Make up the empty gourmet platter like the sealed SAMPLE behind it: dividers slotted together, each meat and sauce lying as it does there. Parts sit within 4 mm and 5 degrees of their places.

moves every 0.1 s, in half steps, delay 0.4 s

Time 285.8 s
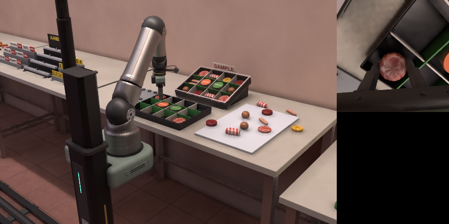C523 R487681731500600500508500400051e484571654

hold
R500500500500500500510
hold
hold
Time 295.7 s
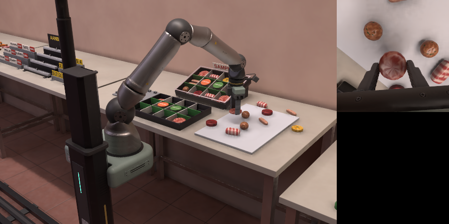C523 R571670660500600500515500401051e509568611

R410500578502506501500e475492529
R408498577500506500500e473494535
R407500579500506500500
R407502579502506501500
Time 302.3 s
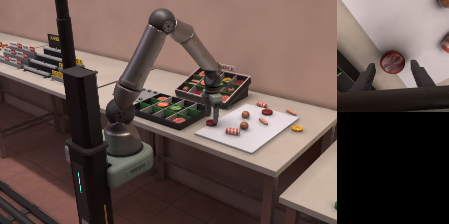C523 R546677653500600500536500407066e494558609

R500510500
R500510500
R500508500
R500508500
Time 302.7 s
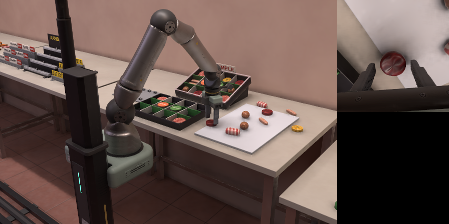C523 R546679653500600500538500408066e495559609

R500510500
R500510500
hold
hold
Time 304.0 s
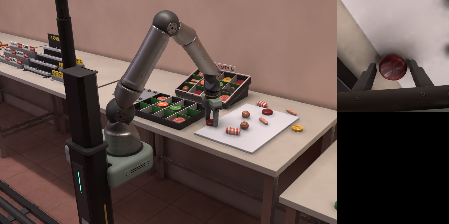C523 R546683653500600500538500408059e498560610

hold
R500500500500500500497
hold
R500500500500500500497
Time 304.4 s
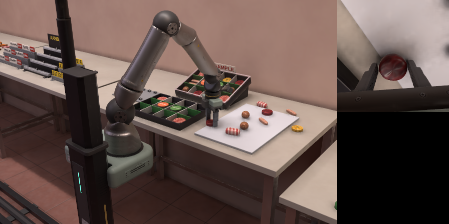C523 R546683653500600500538500408053e498560610

hold
hold
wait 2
R500492500
R500482500
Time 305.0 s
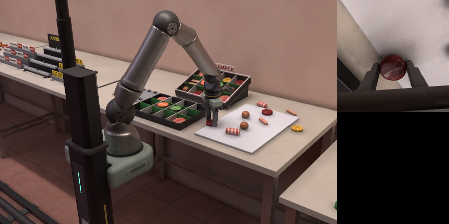C523 R546683653500600500538500408050e498560610

R497466510500504500500e486490492
R493450527500508500500
R486450551500514500500
R475464580500522500500
R472482595499526502500
R470494601499526502500
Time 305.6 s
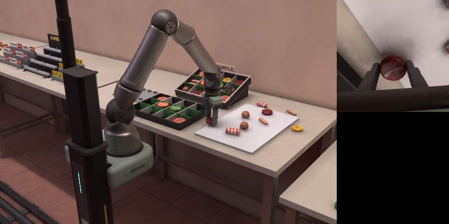C523 R546679653500600500537500407050e496559609

R471502597500524500500
R474506589501518498500
R479510568501512498500
R487514542500506500500
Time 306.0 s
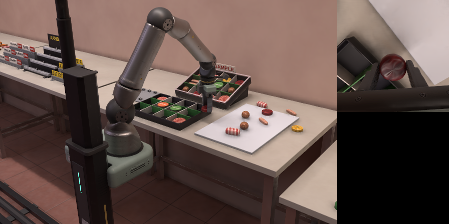C523 R542670669500600500523500403050e492558615

R493512520
R498506506
hold
hold
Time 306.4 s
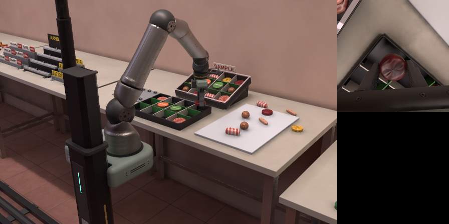C523 R536672688500600500509500400050e494562626

hold
R500514500
R503530500
R502542501
R498546499e523518509
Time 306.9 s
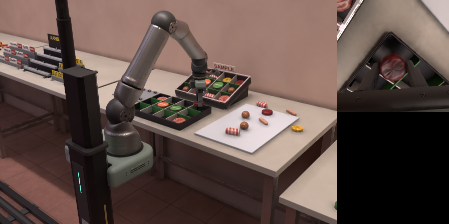C523 R535673691500600499508499400050e495563628

R498536499
R500522500
hold
R500502500
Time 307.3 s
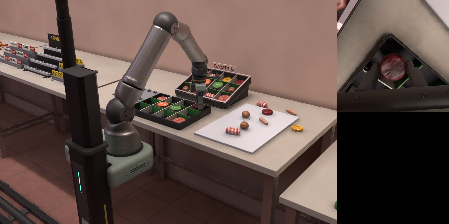C523 R535679691500600500508500400050e498565630

hold
hold
R500500500500500500506
hold
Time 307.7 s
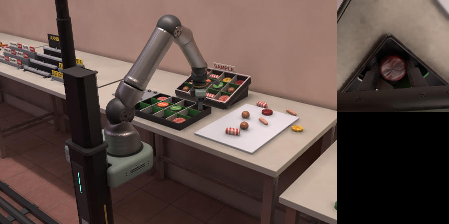C523 R535684691500600499508499400050e500567631

hold
hold
R500498500
R500488500
R502474501
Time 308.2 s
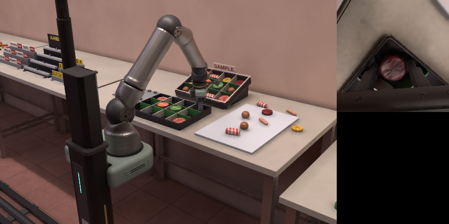C523 R535684690500600500508500400056e500567631

R502454501
R508442499
R532450493500498500500
R563468491501496498500
R591482489501494498500
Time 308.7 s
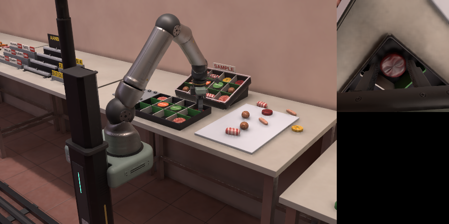C523 R535680691500600500508500400056e499566630

R609490484501490498500
R615498483501488498500
R618500483501488496500
R616500485501488496500e560550496
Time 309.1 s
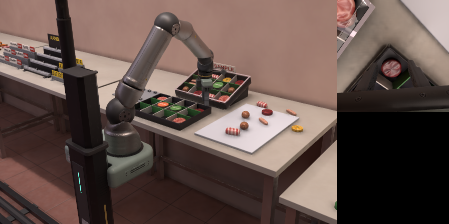C523 R545671689501600500510500401056e498564627

R615500483501488496500e561556497
R616500482501488496500
R615502483501488496500
R616506485501490496500
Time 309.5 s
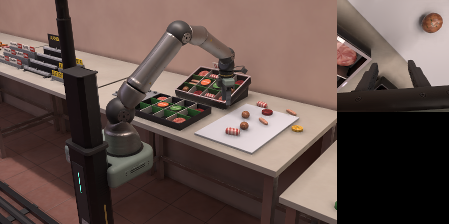C523 R570670686503600501519500402056e510572626

R614510485501490496500
R600520487500492497500
R580530491500494497500
R548532498
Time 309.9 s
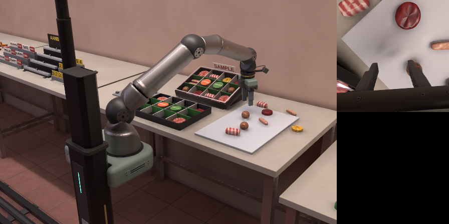C523 R596670682505600502528500404056e523586626

R521526498
R506514499
hold
hold
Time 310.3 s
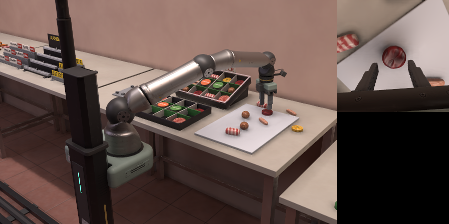C523 R615675679506600502533500406056e534608632

R500500500500500500510
R499506502
R499508502
R499510502
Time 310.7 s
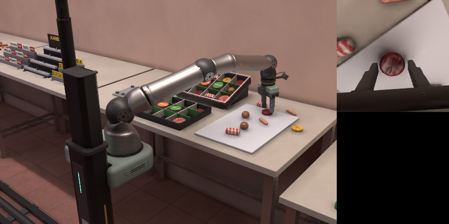C523 R617678679506600502533500406056e535612633

R500508500
R500508500
R500508500
R500510500
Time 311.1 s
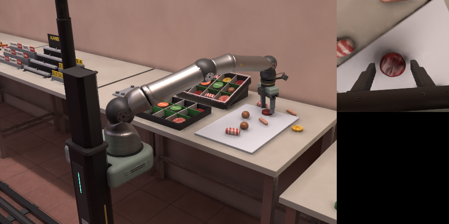C523 R617679679506600502533500406066e535612633

R500510500
R500508500
hold
hold
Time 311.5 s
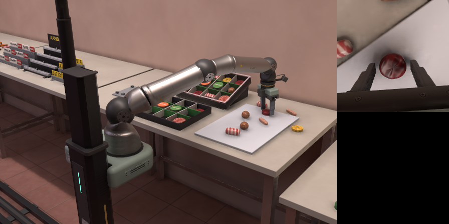C523 R617681679506600502533500406066e535613633

hold
R500500500501500498497
hold
R500498500500500500497
hold
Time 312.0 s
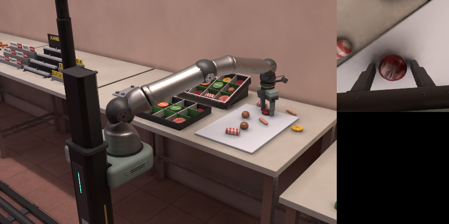C523 R617683679506600502533500406066e535613633

R500500500500500500497
hold
R500500500500500500497
hold
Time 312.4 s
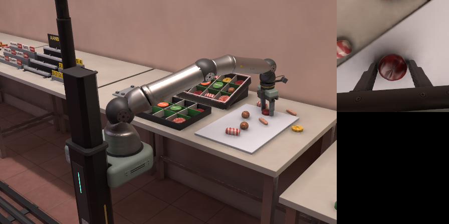C523 R617682679507600502533500406059e535612632

R500500500500500500497
hold
R500500500500500500497
hold
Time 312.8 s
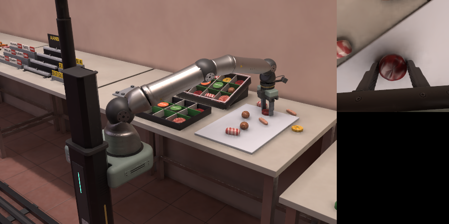C523 R617683679507600502533500406053e535612632

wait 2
R500492500
R500480500
R487464501500502500500
R462448502
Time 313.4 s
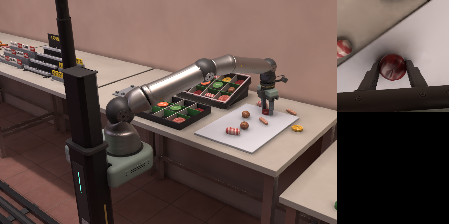C523 R617683679507600502533500406049e535612632

R430448505500504500500
R401464505502506501500e451388462
R383482505502506501500
R377492504499506502500
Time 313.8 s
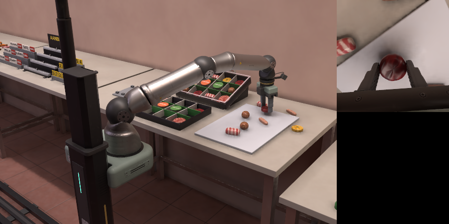C523 R615677679507600502532500405049e534610632

R376500505499508502500
R379502505499508502500
R379500505499508502500
R379500508499508502500
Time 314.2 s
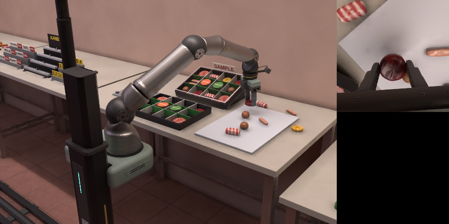C523 R593670680507600503529500404049e524586625

R378500506500508503500
R379500505502510501500
R381500506500510500500e439462493
R378500506499508502500
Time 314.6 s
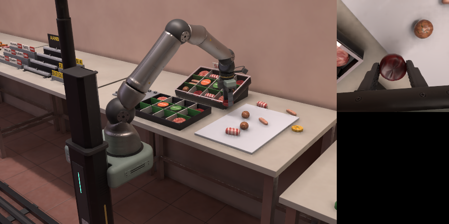C523 R566670682507600501523500403049e508570623

R379500505499508502500
R381500506500508500500
R381500506499508502500
R381500506499508502500
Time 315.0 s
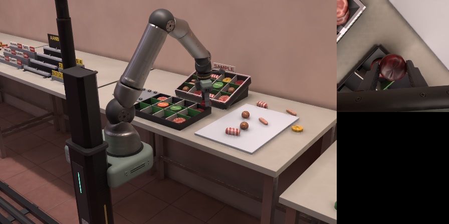C523 R539670683507600501516500401049e494560622

R378500506500508500500
R378500506502506501500
R386504505500506503500
R399508504499504502500
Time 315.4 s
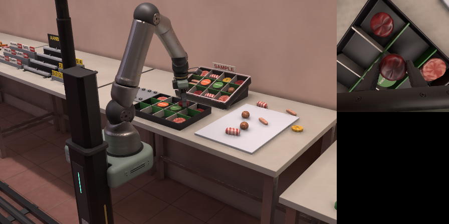C523 R513670684507600500509500400049e480554622

R421510505500502500500
R449512503
R477512501
R493506500
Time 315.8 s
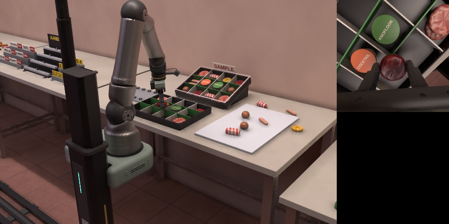C523 R487671686507600500504500400049e468551621

hold
R500500500
hold
hold
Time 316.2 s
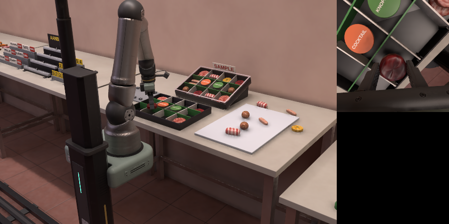C523 R477673686507600500504500400049e465551622

R501514498
R503530500
R502542501499502502500
R500546500
R500536500500500500500
R500522500
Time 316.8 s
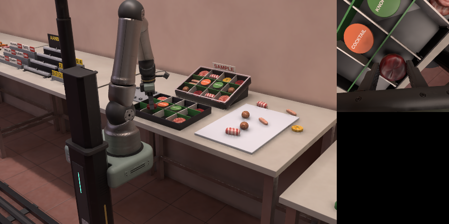C523 R477674686507600501504500400049e466551623

hold
hold
R500500500
hold
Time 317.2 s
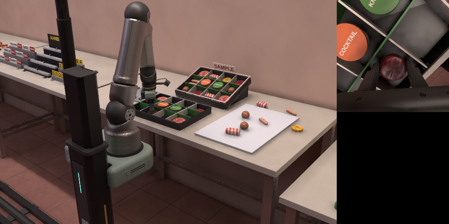C523 R477683686507600500503500400049e470554630

R500500500500500500505
hold
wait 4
R500498500
R500486500
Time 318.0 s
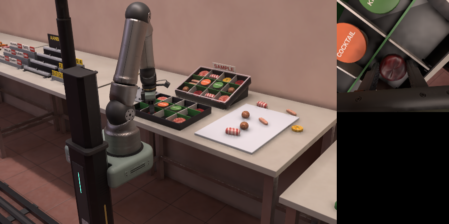C523 R478685686507600500503500400049e471554631

R500472500
R504452498
R513440495
R544448487501498498500
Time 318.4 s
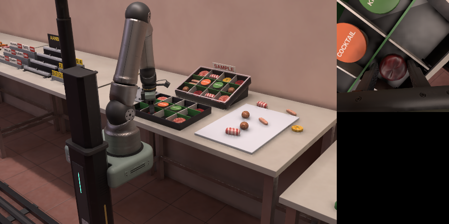C523 R478684686507600500503500400054e471554631

R578468480
R603486472498498499500
R615494466500498497500e534502487
R619498464500498497500e538504488
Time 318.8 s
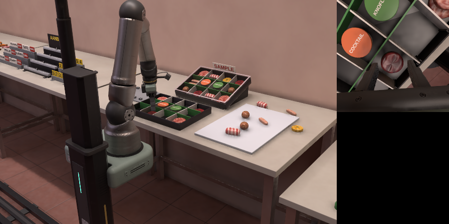C523 R480673685507600501504500400054e466551623

R620500462500498497500e540508492
R619500467501496496500
R620500465501496496500
R619500464501496496500
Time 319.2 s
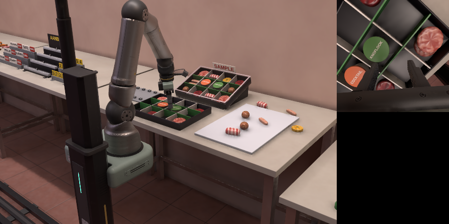C523 R503670679508600501505500400054e469550618

R620500465501496496500
R619500467501496496500
R619500467
R618500466501496496500
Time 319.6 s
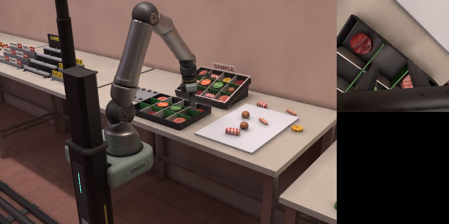C523 R529670671510599501508500400054e479553616

R619500464499496494500e562530485
R620500465501496496500
R620500465501496496500
R618500466501496496500
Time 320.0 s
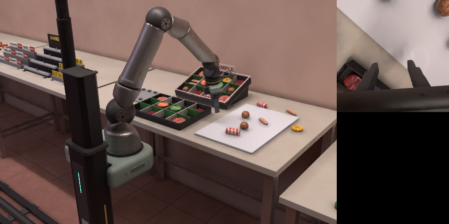C523 R556670663512599502511501401054e491557615

R618500466501496496500
R620500465501498496500
R620500465501498496500
R619500467501496496500
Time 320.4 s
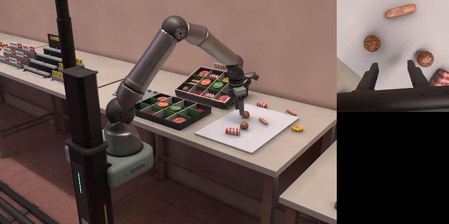C523 R582670655515599503514500401054e505565612

R619502467501496496500
R616504467501498496500
R614510468501498496500
R597526473
